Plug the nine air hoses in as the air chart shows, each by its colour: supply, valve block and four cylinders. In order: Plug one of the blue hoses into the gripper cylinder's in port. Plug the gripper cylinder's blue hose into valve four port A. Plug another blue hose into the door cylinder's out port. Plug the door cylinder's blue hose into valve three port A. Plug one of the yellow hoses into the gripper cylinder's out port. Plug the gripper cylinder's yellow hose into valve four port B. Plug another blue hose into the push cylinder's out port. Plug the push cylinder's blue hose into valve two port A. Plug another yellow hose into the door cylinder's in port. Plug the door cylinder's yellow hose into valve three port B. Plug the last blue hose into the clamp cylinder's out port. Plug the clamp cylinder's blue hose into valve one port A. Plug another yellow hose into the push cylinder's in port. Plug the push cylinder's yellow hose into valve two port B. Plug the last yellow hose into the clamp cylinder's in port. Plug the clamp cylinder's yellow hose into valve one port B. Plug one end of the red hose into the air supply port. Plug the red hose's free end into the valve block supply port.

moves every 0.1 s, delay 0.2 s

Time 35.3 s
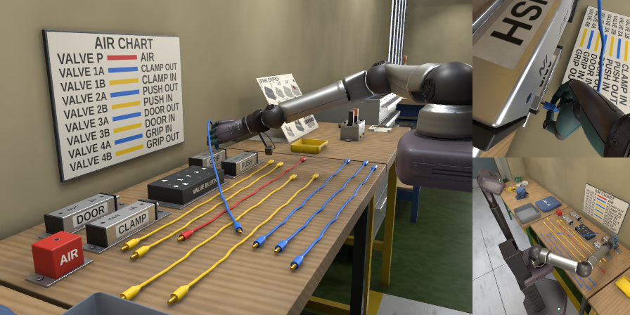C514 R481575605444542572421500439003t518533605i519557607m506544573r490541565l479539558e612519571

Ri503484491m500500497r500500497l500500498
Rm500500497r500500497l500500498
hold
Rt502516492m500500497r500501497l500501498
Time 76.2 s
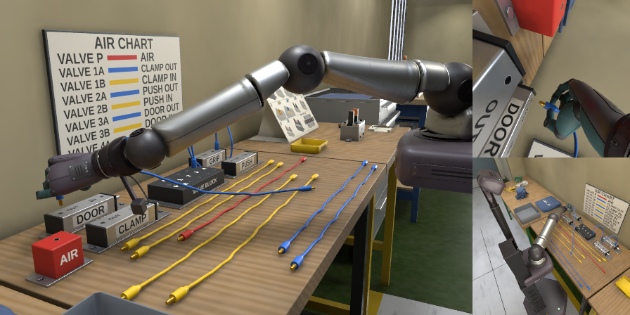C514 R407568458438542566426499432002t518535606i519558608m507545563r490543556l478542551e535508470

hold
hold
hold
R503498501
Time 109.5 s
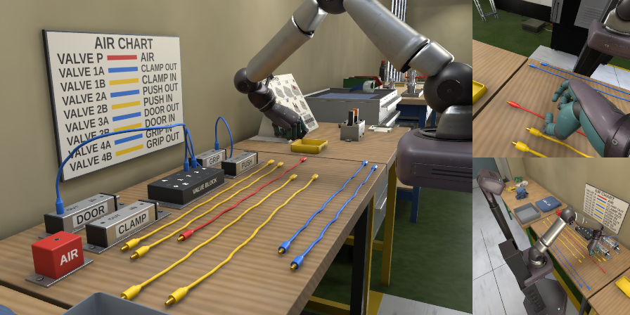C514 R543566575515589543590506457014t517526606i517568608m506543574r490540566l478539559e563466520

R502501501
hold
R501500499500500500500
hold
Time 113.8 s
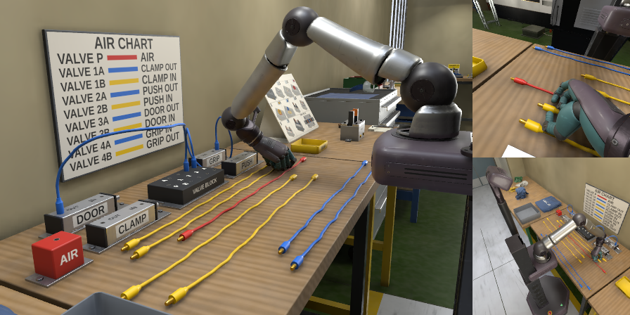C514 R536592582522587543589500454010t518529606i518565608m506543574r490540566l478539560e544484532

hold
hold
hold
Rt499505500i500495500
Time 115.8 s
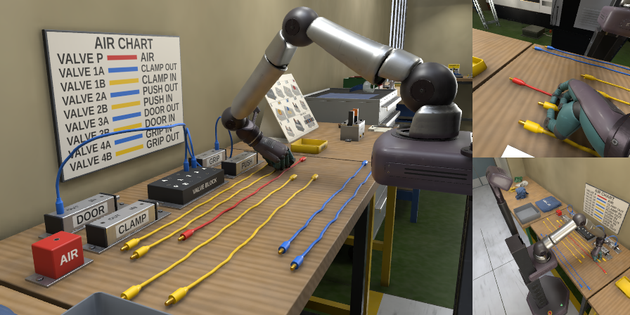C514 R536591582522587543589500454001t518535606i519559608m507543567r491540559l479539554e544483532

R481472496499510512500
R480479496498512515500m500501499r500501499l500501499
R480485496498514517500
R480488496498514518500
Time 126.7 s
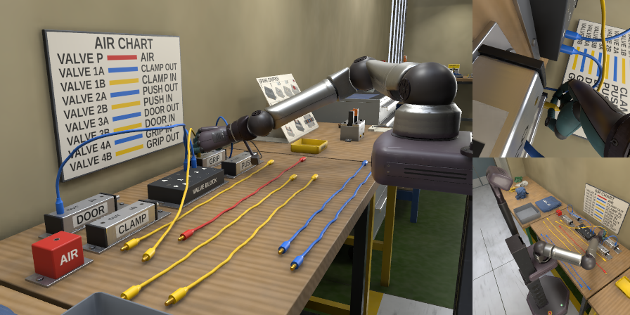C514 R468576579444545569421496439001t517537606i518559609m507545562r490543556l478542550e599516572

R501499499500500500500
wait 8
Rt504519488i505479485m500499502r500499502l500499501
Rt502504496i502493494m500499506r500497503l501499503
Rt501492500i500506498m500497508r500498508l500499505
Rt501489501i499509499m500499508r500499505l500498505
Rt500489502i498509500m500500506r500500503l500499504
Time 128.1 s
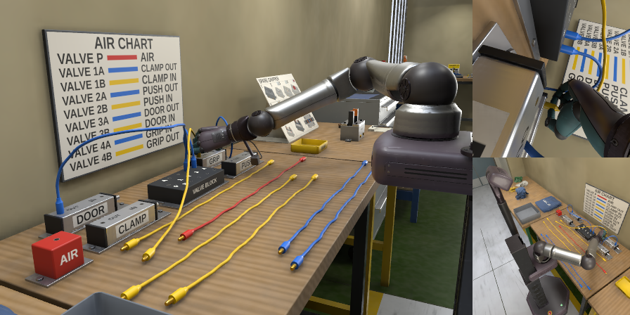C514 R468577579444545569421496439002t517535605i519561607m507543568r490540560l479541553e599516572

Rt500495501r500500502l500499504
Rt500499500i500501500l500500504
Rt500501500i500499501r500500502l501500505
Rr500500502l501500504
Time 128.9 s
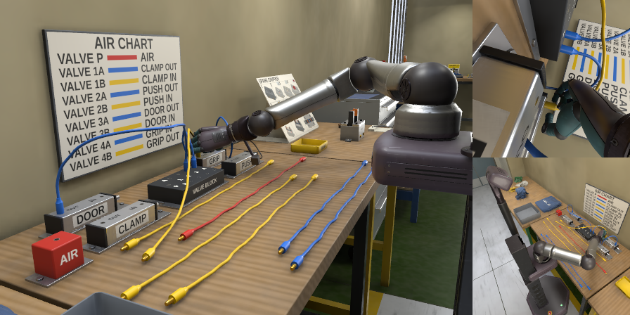C514 R469576578444545569421495439014t517526607i517568608m507543574r490540566l479539562e599516572

R536473468491504497500l500500499e520456495
R541471462486506496500
R542473458484507495500l500500498
R538477453483507495500l500500498
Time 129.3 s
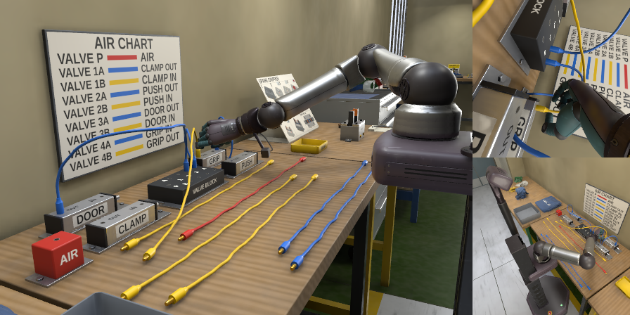C514 R478569569446550568419493441014t517526607i517568608m507543574r490540566l479539562e604507572

R534481448483507495500e510459486
R532485445482507495500
R531487444482507495500
R531487444483507495500e504472487
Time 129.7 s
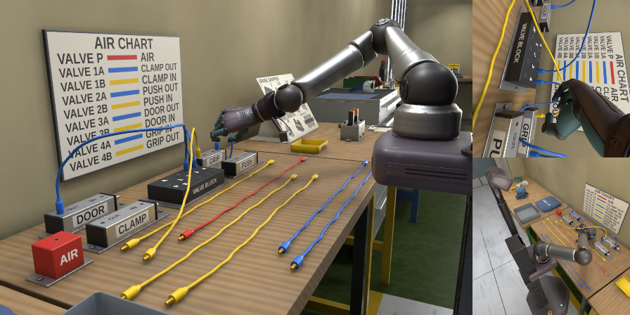C514 R491562552455566560414486450014t517526607i517568608m507543574r490540566l479539560e610490567

R531488444483507496500e503476488
R530488443483507496500e501478489
R527488443483507495500e496479489
R517490441483507495500
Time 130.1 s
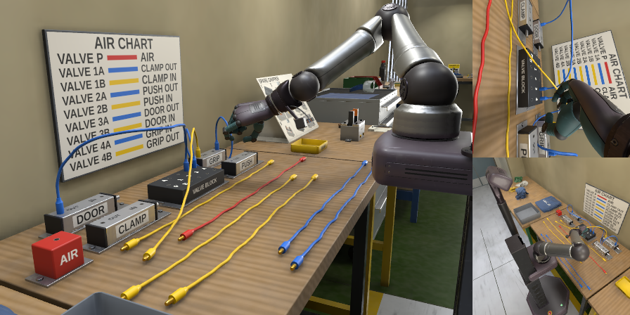C514 R502558532463580547410481462014t517526607i517568608m507543574r490540566l479539560e612480563

R504492439482507495500
R490495439482507495500e451498495
R479497440483506495500e440505495
R473498442483506496500e436511494
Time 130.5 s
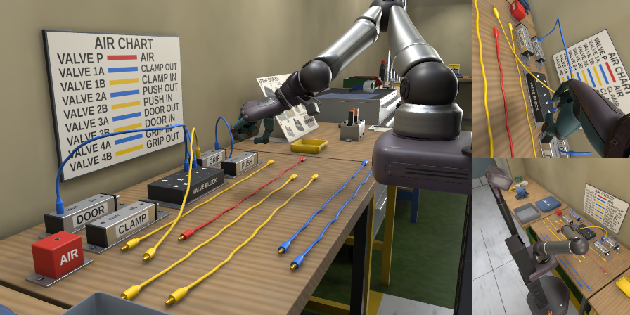C514 R507555510471590532406479474014t517526607i517568608m507543574r490540566l479539560e607474559

R470498443483507496500e435513490
R470499443482507496500e439515487
R470499443482507496500e441517484
R471499443483507496500e444519482
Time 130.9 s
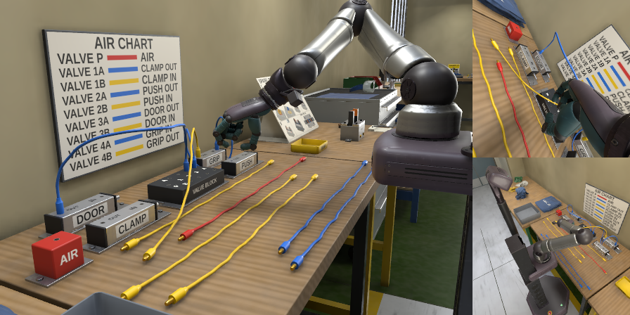C514 R498555489478597514403480486014t517526607i517568608m507543574r490540566l479539560e585477557

R471500444483507496500e446522480
R470505445483506496500e449526479
R468511448483506496500e451530477
R468521452482507496500e454537477
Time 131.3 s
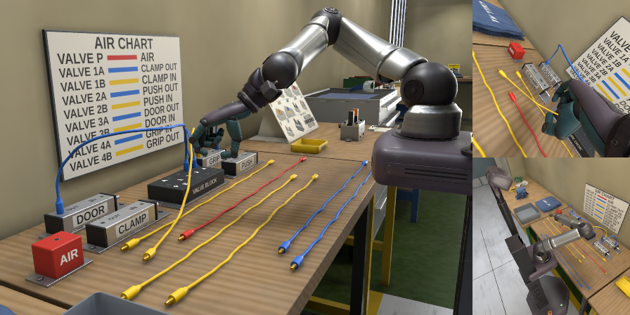C514 R487555469484599495401484498014t517526607i517568608m507543574r490540566l479539560e564483551

R467529456482507496500e458543478
R468535459482507496500e463548479
R468537461483507496500e467549478
R470536465484506497500e473548479
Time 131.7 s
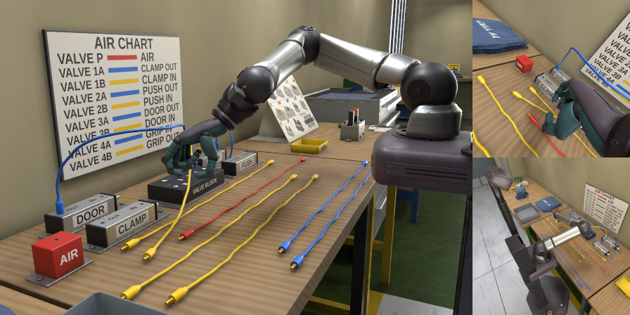C514 R475563451489596474401491509014t517526607i517568608m507543574r490540566l479539560e548495543

R473532469486506498500e478544480
R479525477489505498500
R485518483491504499500
R492510491
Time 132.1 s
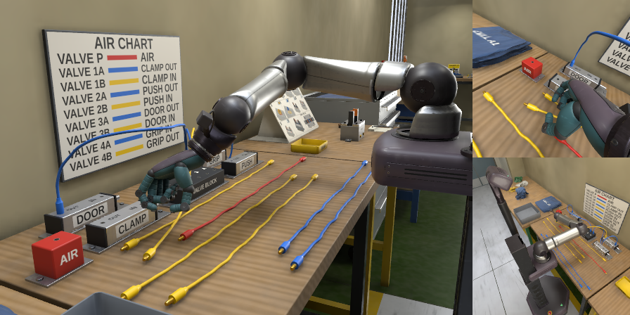C514 R464576437491590458402498518014t517526607i517568608m507543574r490540566l479539560e537511535

hold
hold
hold
hold
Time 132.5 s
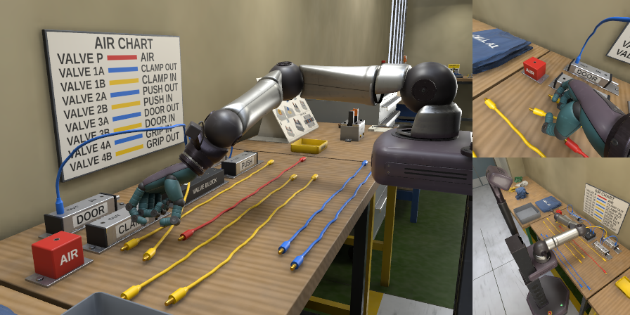C514 R461579434490588453402500520014t517526607i517568608m507543574r490540566l479539560e534518532

hold
hold
R501498502
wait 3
R501504496
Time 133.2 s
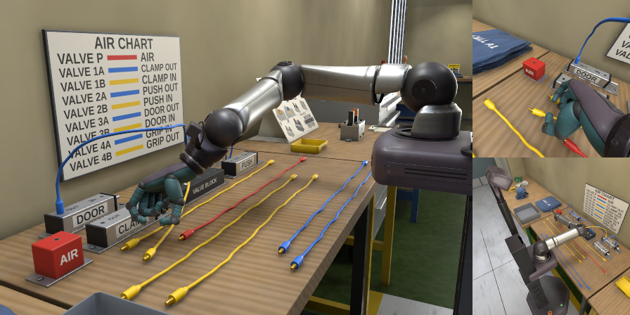C514 R461579434490588453402500521014t517526607i517568608m507543574r490540566l479539560e535518532

R500510491
R500518485
R499522483e491518484
R500523486e493518487
R500521492500501500500e496519491
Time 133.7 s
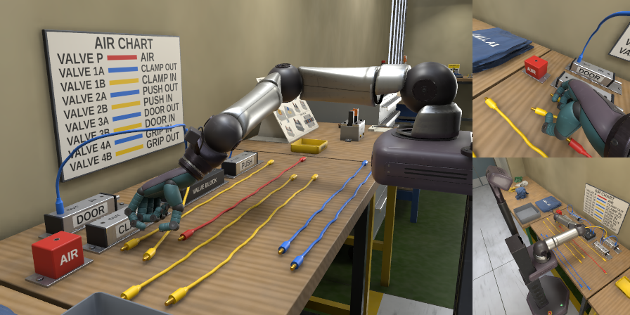C514 R461582432490588453402500521014t517526607i517568608m507543574r490540566l479539560e533520530

R501517497e498513495
R501512499
hold
hold
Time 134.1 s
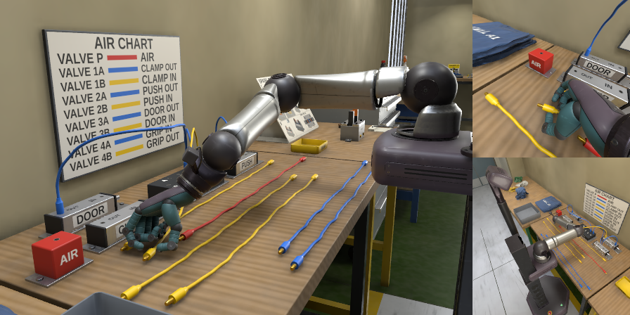C514 R460590428490588453402500521014t517526607i517568608m507543574r490540566l479539560e531526526

hold
hold
hold
R501501500
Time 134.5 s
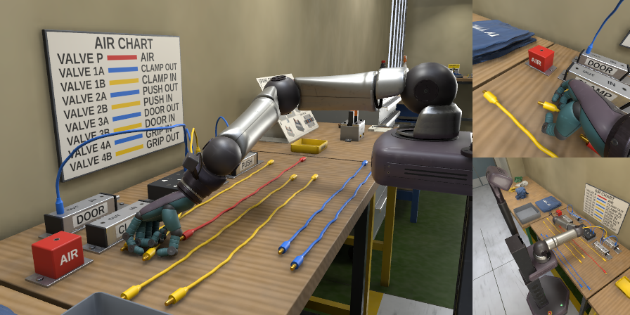C514 R460592428490588453402500521014t517526607i517568608m507543574r490540566l479539560e531527526

R501502500
hold
hold
hold
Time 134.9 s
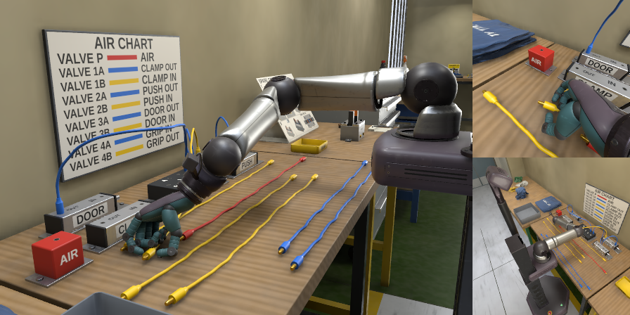C514 R460592427490588453402500521014t517526606i517568608m507543574r490540566l479539560e531527526

Rt500505500i501495500
hold
Ri501495500
Ri500495500
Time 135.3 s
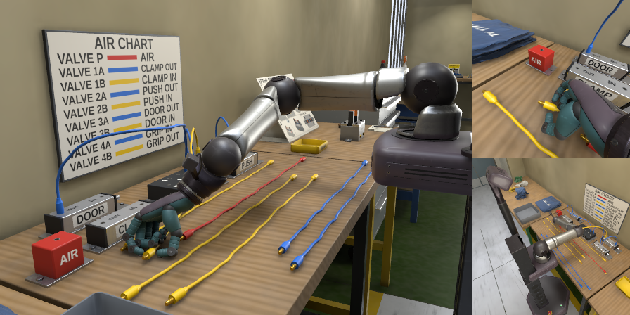C514 R460592427490588453402500521011t518528606i518565608m507543574r490540566l479539560e531527526

Ri500495500
Rt499502500i500495500
Rt499503500i500500501
Rt500503499i501497499l500500499
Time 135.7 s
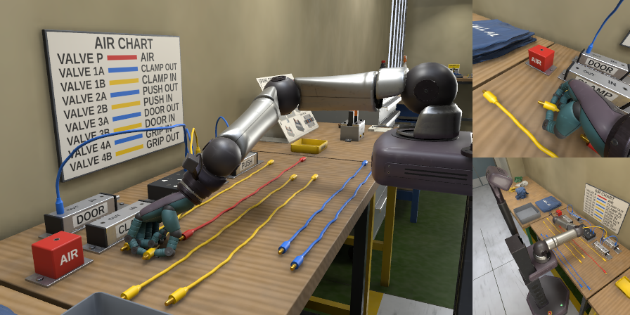C514 R460592427490588453402500521005t518531606i518560608m507543574r490540566l479539560e531527526

Rt501510496i502490495m500500498r500500497l500500498
Rt501515492i503484491m500500497l501500497
Rt501517491i503484490m500500497r500500497
Rm500500497r500500497l501501497
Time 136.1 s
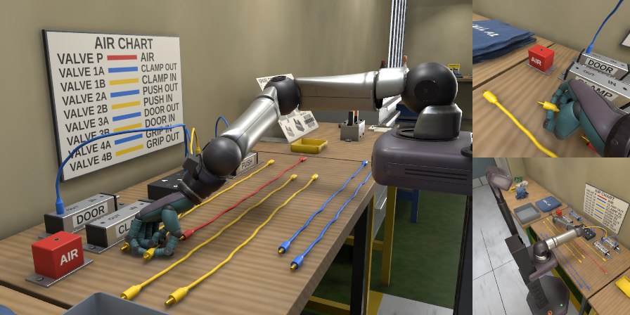C514 R460592427490588453402500521003t518533606i519558608m507543574r490540565l479539559e531527526

Ri503484491m500500497r500500497
Rm500500497r500500497l500500498
R502498501m500500497r500500497l500500498
R502489501
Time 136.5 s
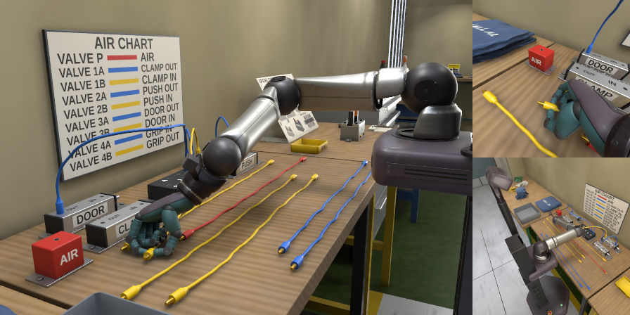C514 R460592427490588453402500521001t518534605i519557607m507543569r490540561l479540555e531527526

R502478504m500500497r500501497l500501498
R505466514503498500500t502512494i503487493m500500497l500501498e505475512
R509463526508497501500t501507497i502491496m500500497e510467518
R513468538514496502500i502492496m500501498r499501499l500501499e514460521
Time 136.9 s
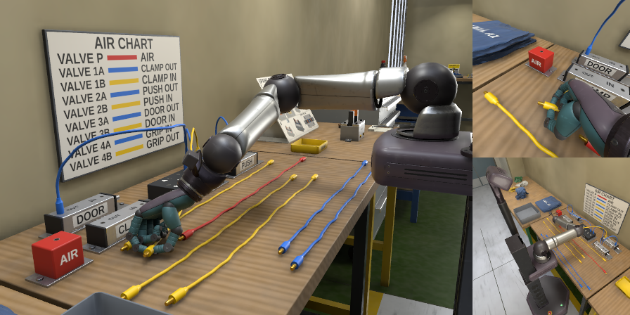C514 R460589428490588453402500521001t517534606i518558608m507543566r491540558l479540553e531525526

R516477544518495502500l500501499e516459520
R517484547520494502500t501508496i502490494m500502499r499501499e517460517
R517485548521493502500t501510495i501489493r500502499e519462517
R518486548522493502500t501509496i501490494e520464516
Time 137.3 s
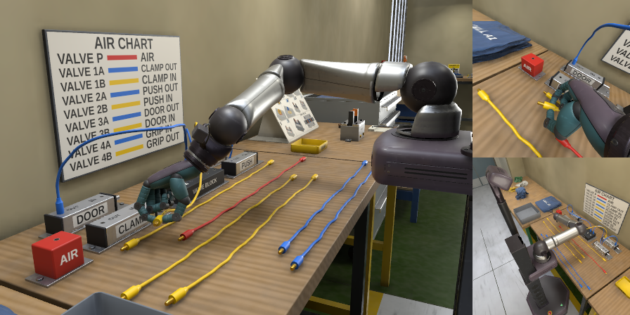C514 R464579440490593465402496517002t518534606i519558609m507544563r490541556l478542551e535512533

R518487549522493502500t501507497i501491495
R518488548522494502500t501509496i502490494
R517488548521494502500t501508496e523466511
R518487548521494502500i502492495e524468510
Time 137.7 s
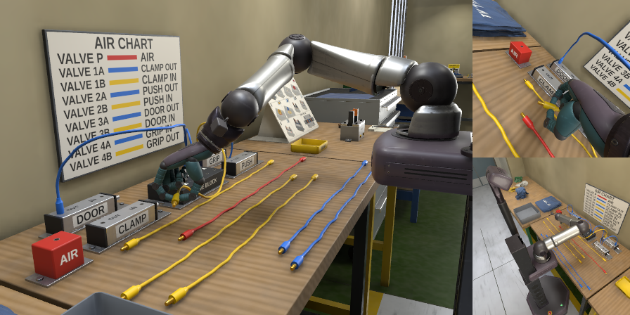C514 R470574457489599489401490507003t518534606i519558608m507545562r490543556l478542551e543499539

R518488549522494502500i502491495e526469511
R518488549522493503500t500507497e526470508
R518489548522493503500e527471506
R518489548521494502500e527473505
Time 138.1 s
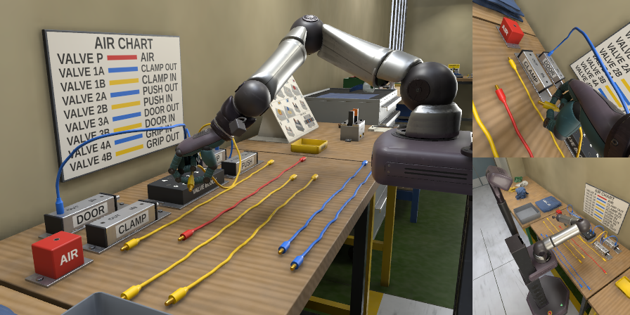C514 R476570476486598514401487496003t518534606i519558608m507545562r490543556l478542551e551487543

R518489548521494502500e527474504
R517488549521494502500t500508496e528476504
R518489549522494502500t500507497e528477503
R518489549522494502500e528479503
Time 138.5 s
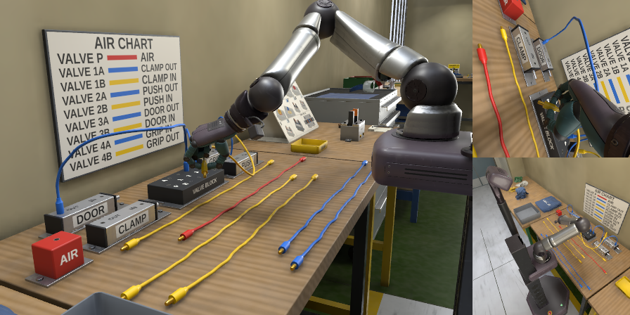C514 R482566493481591538402486484003t518534606i519558608m507546562r490543556l478542551e561477545

R518490549522493503500e528481503
R516492549521493503500e527485504
R513496549521494502500e522491505
R505504549521494502500e512503509
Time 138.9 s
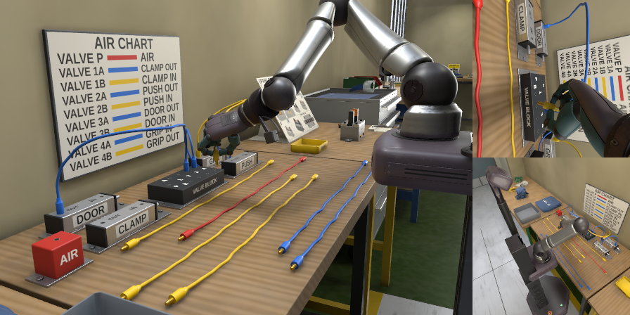C514 R487562512475577559404489473003t518534606i519558608m507546562r490543556l478542551e571470546

R496513546521494502500e500515512
R488520539519494503500
R485523530517495502500
R486519521514496502500
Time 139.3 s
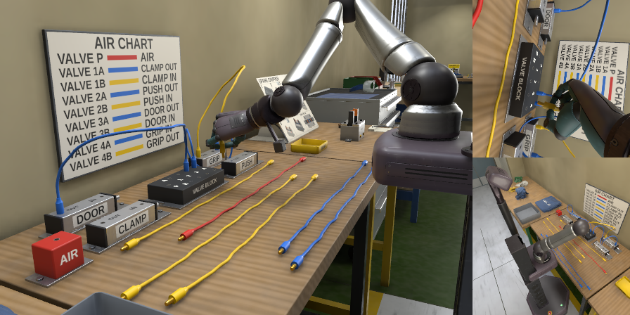C514 R489562530468559574407495464003t518534606i519558608m507546562r490543556l478542551e577469549

R490515514510497501500
R494508507
hold
R500500500501500501500
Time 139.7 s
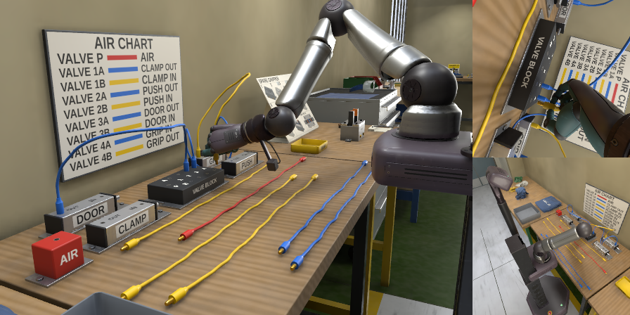C514 R484569539462544581409500458003t518534606i519558608m507546562r490543556l478542551e571477551

hold
hold
hold
hold
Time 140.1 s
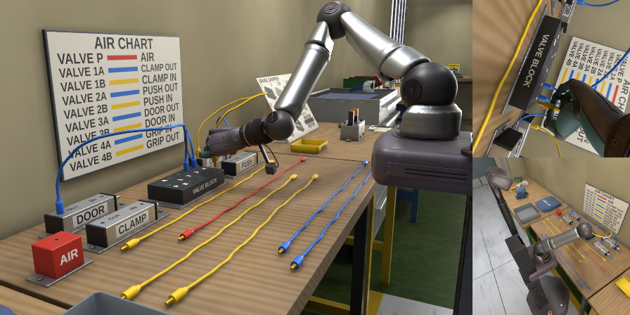C514 R483570540462542582409500458003t518534606i519558608m507546562r490543556l478542551e570479552

hold
hold
hold
hold
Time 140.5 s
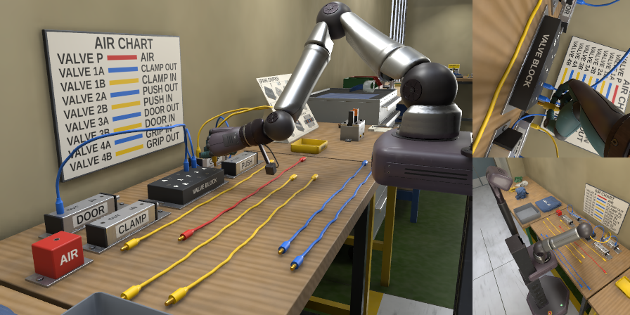C514 R483570540462542582409500458003t518534606i519558608m507546562r490543556l478542551e570479552

hold
hold
hold
hold
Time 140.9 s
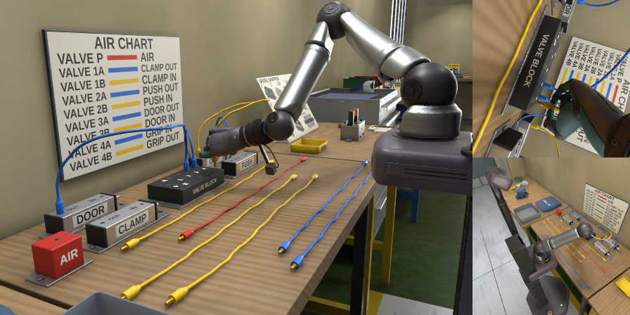C514 R483570540462542582409500458003t518534606i519558608m507546562r490543556l478542551e570479552

hold
R501500499
hold
hold
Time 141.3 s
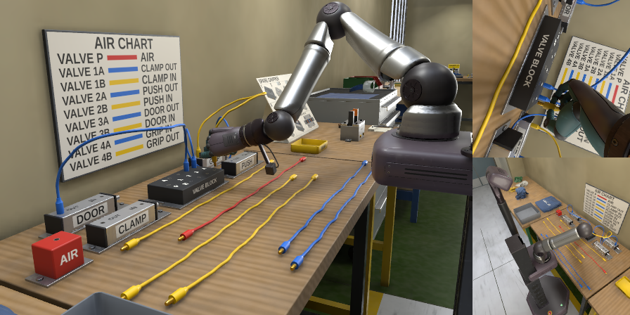C514 R483570540462542582409500458003t518534606i519558608m507546562r490543556l478542551e570479552

R501499500
hold
hold
hold
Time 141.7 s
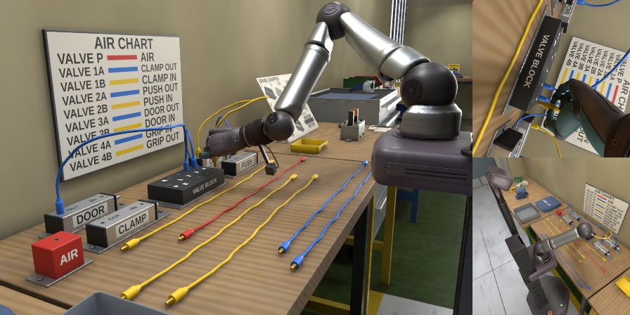C514 R483570540462542582409500458003t518534606i519558608m507546562r490543556l478542551e569479552

R500501500499500501500
R500503501498500503500
R500505501497500505500
R500505501498500505500e502517511
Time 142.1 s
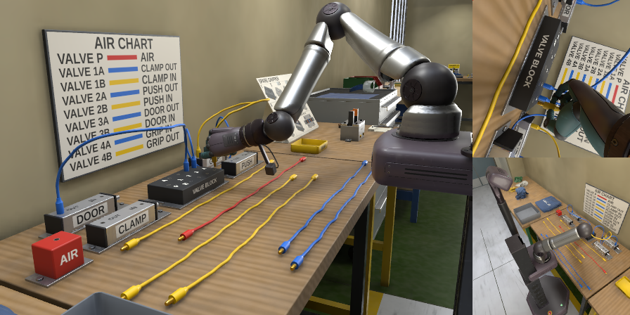C514 R483570540461543582409499458003t518534606i519558608m507546562r490543556l478542551e570479552

R500505500e501514509
R501504500e499508504
R501503500
R501503499
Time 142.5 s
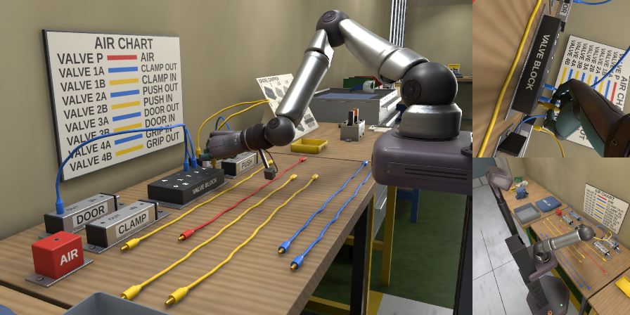C514 R482572540460543581409494458003t518534606i519558608m507546562r490543556l478542551e570484555

R501502499
R501502499
R501502500t501508496
R501503500
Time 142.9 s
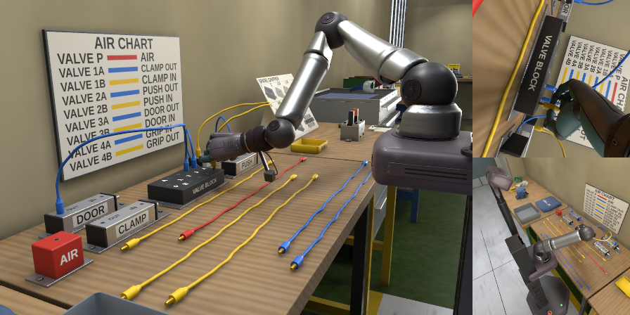C514 R482573540460542581409494458003t517534606i519558608m507546562r490543556l478542551e569485555

R501505500
R501506499t501510496i501489494
R501499500t502512495i502487493
Rt503513494i503486492
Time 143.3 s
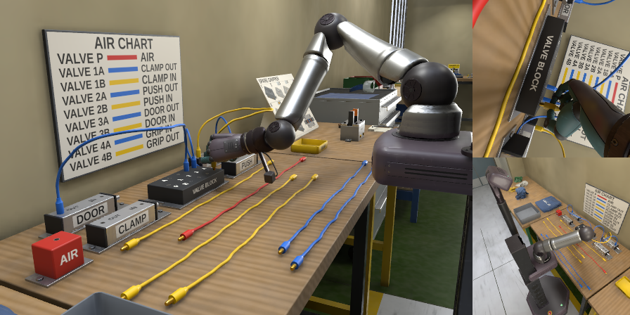C514 R482574540459542581409494458003t517534606i519558608m507546562r490543556l478542551e569486555

hold
hold
hold
hold
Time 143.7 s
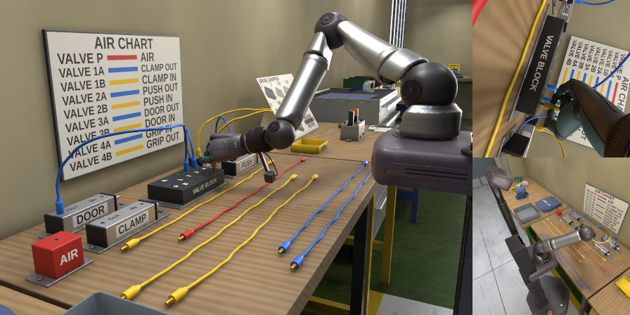C514 R483574540460543581409494458003t517534606i518558608m507546562r490543556l478542551e569485555

Rt502512494i503488493
Rt501508497i502491496
Ri499490495
Rt501510495i496489493
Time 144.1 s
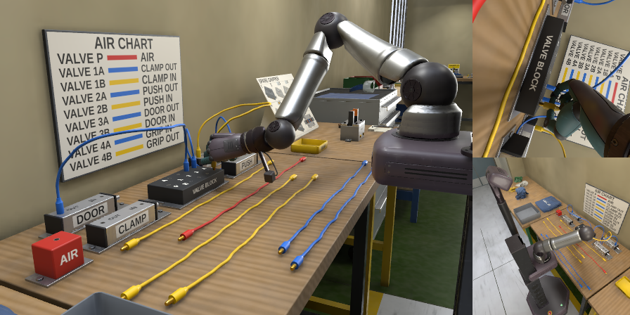C514 R482573540459542581410494458002t518534606i524558609m507546562r490543556l478542551e569485555

hold
Rt502508496i502491495
Rt502508497
hold
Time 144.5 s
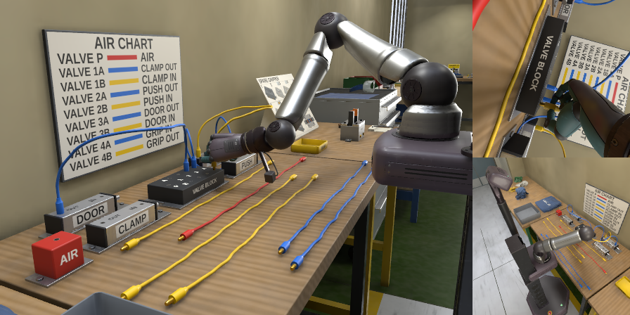C514 R483574540460543581409494458003t516534606i518558609m507546562r490543556l478542551e569485555

hold
hold
hold
hold
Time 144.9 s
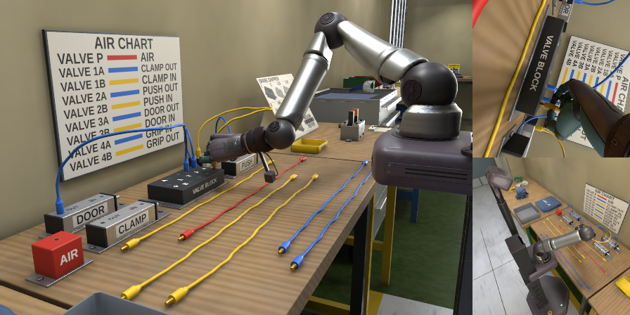C514 R483574540460543581409494458003t516534606i518558609m507546562r490543556l478542551e569485555

hold
R502503499t502510495i502489494
R503507500500500501500t503513494i503486492m500500501
R504510500t503515493i503485491
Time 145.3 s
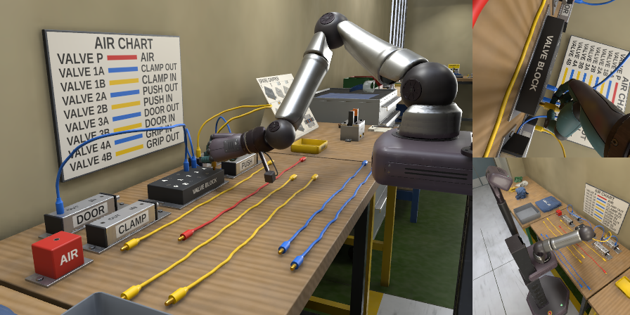C514 R483574540459542581409494458003t516534606i518558609m507546562r490543556l478542551e569485555

R504511501t504517491i504482489
R504512502t504520489i505480487
R505513502t505522487i505478484
R505515502t506524485i506476482
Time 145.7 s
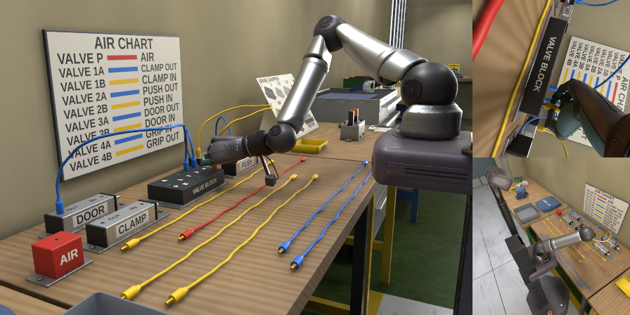C514 R483576540459542581410493458002t516535605i518558608m507546563r490543556l478542551e568487556

R505515502t506525484i506474480
R504513501
hold
R503508501e500506503
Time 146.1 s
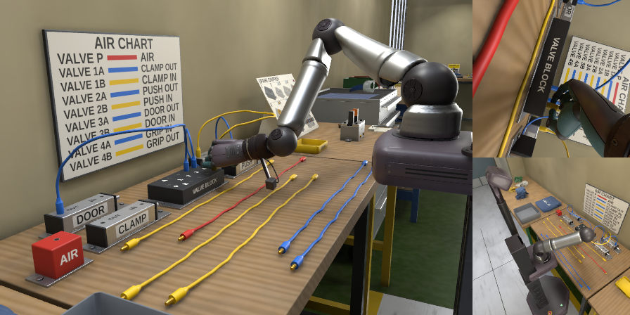C514 R483578540459542581410492458001t513537604i518559608m507546563r490543556l478542551e568489556

R501503500e501502502
R500499500
R500497499
hold
